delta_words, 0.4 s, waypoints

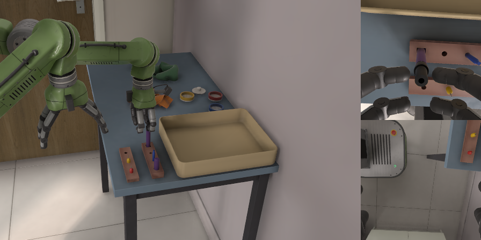R -236 555 819, 2 99 14, 91 -7 40, 126, tips 18 -74 147, 18 74 147, -18 74 147, -18 -74 147. L -85 694 1060, 0 100 0, 31 0 -95, 21, tips 18 18 131, 18 -19 130, -18 -19 130, -18 18 130. Base. Camera 789, 3 53 85, 100 -5 0

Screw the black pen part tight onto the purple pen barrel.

R right 0 tipaway 0 L left 1 up 2 tipaway 0 close 2t500498500i500502500m500501500r500499500
